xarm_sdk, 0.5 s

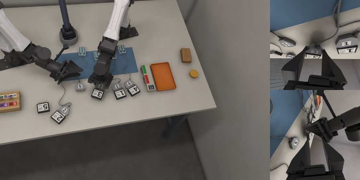R 280 -25 901, 63 72 -30, 7 33 94, 40. L 354 61 837, 38 -31 -87, 64 77 0, 52. Camera 887 -165 1984, -35 30 -89, 39 91 15
right.set_servo_cartesian([280.3, -24.7, 901.3, 107.7, 9.2, 141.5])
right.set_gripper_position(454)
left.set_servo_cartesian([354.1, 61.5, 837.0, -179.9, 29.3, 140.5])
left.set_gripper_position(589)

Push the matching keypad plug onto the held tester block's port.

right.set_servo_cartesian([280.3, -24.7, 901.4, 107.7, 9.2, 141.5])
right.set_gripper_position(451)
left.set_servo_cartesian([362.1, 59.1, 815.2, -180.3, 29.9, 143.0])
left.set_gripper_position(476)
